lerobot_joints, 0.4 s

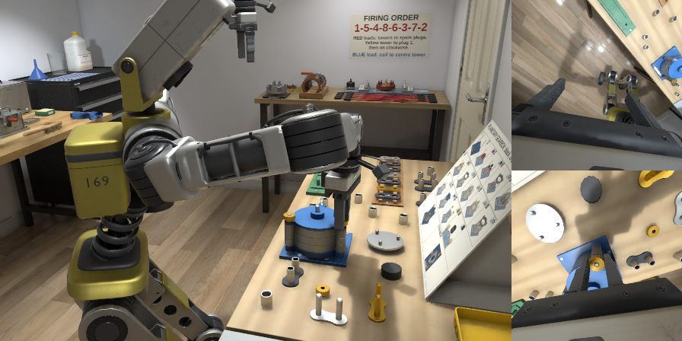R joints 113 40 -113 105 -75 78 101, 432 -161 920, 0 0 -100, -65 -76 0, 27. L joints -10 133 42 84 134 -115 24, 339 340 1230, 0 0 -100, 0 -100 0, 110. Torso joints 343. Base. Camera 54 -972 1366, 21 91 -35, 97 -24 -3
{"right_j1.pos": 112.9, "right_j2.pos": 39.6, "right_j3.pos": -113.0, "right_j4.pos": 105.0, "right_j5.pos": -74.8, "right_j6.pos": 77.9, "right_j7.pos": 100.9, "right_grip.pos": 24, "left_j1.pos": -9.7, "left_j2.pos": 132.7, "left_j3.pos": 41.9, "left_j4.pos": 83.9, "left_j5.pos": 133.9, "left_j6.pos": -115.2, "left_j7.pos": 24.4, "left_grip.pos": 100, "t1.pos": 342.8, "forward.pos": 0.0, "left.pos": 0.0, "turn_left.pos": 0.0}

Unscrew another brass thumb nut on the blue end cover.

{"right_j1.pos": 109.1, "right_j2.pos": 40.6, "right_j3.pos": -108.2, "right_j4.pos": 104.8, "right_j5.pos": -77.1, "right_j6.pos": 81.1, "right_j7.pos": 47.7, "right_grip.pos": 0, "left_j1.pos": -9.7, "left_j2.pos": 132.7, "left_j3.pos": 41.9, "left_j4.pos": 83.9, "left_j5.pos": 133.8, "left_j6.pos": -115.2, "left_j7.pos": 24.4, "left_grip.pos": 100, "t1.pos": 342.9, "forward.pos": -0.2, "left.pos": 0.0, "turn_left.pos": 0.0}
